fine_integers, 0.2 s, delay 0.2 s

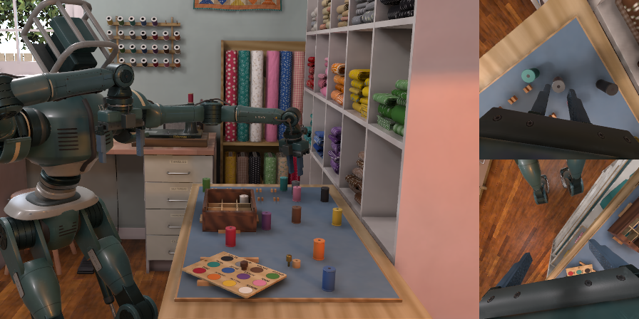R 350 -39 267, 0 0 -100, 0 100 0, 110. L 405 698 100, 2 17 -99, 99 -12 0, 33. Base. Camera 1464 -849 560, -64 74 -22, 75 66 1
35040,-3888,26715,13,31411,18,11000,40502,69758,10033,-22627,-20047,-1914,3344,0,0,0

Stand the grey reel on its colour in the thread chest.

35058,-3889,26707,10,31410,18,11000,40541,69755,9401,-22606,-20059,-1932,4444,21,-13,0
